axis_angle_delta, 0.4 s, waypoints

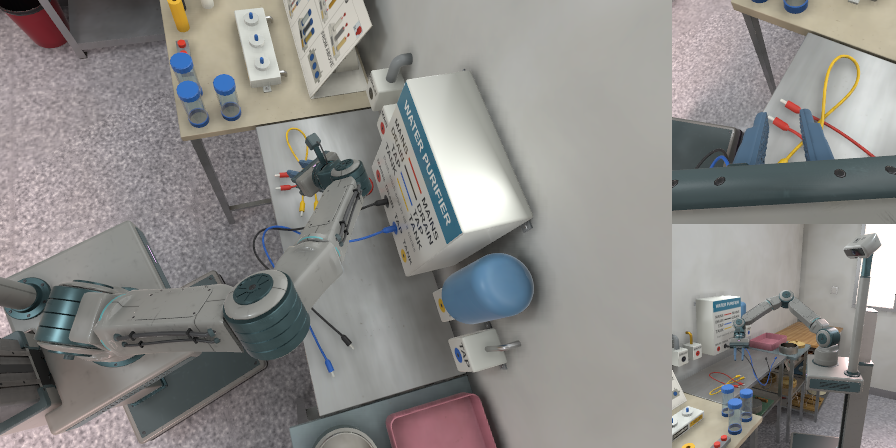R 569 127 153, -16 65 -74, 97 24 -1, 30. Base. Camera 336 -258 1033, 26 23 -94, 84 -53 10

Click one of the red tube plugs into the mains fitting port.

position: -0.4 1.1 -8.3; rotation: 0.00 -0.01 1.00 28.9
base: 0.0 0.0 0.0
